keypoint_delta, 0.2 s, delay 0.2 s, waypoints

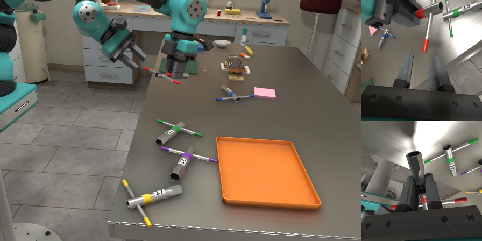R 2 351 951, -15 98 -14, 67 -1 -75, 16. L -109 332 988, 78 60 -17, -57 59 -57, 29. Camera 497, 3 47 88, 100 -6 0

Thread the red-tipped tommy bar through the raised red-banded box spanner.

R500505505510499489489499512 L484497529503499500495512517
